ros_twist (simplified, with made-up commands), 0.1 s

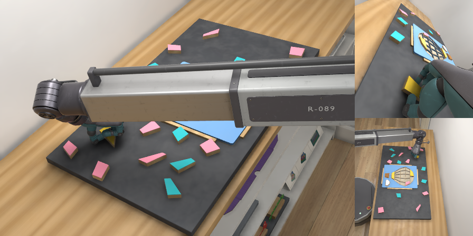R 751 49 23, -1 0 -100, -54 -84 1, 8, tips 17 28 104, 17 68 105, 6 36 86, -8 31 78, -18 32 70. Base. Camera 194 697 830, 35 -65 -68, -91 -40 -8

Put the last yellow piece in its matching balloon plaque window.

twist: {linear: {x: 0.000, y: 0.000, z: 0.000}, angular: {x: 0.00, y: 0.00, z: 0.00}}
gripper: {position: 0.008}
thumb: {thumb_x: 0.000, thumb_y: -0.037, thumb_z: -0.009}
index: {index_x: -0.008, index_y: 0.022, index_z: -0.008}
middle: {middle_x: 0.000, middle_y: 0.000, middle_z: 0.000}
ring: {ring_x: 0.000, ring_y: 0.000, ring_z: 0.000}
little: {little_x: 0.000, little_y: 0.000, little_z: 0.000}
cmd_vel: {linear: {x: 0.000, y: 0.000}, angular: {z: 0.00}}
